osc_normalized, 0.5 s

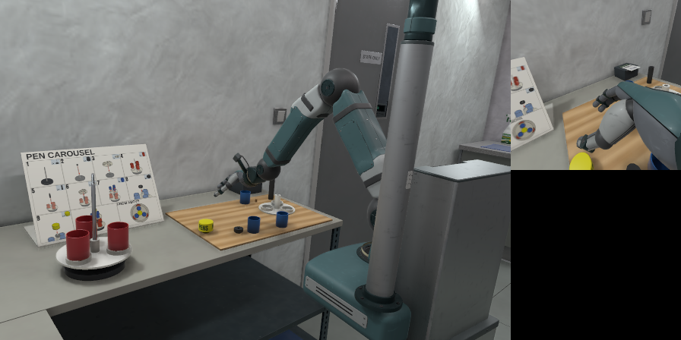R 687 110 150, 49 60 -63, 77 -63 0, 65, tips 15 7 124, 21 86 126, 4 87 125. Camera -502 788 564, 80 -55 -24, -55 -83 7

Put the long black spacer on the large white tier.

[0.272, -0.705, 0.026, 0.023, -0.021, -0.291, -0.35, 0.000, 0.000, 0.000, 0.000, 0.000, 0.000, 0.000, 0.000, 0.000]
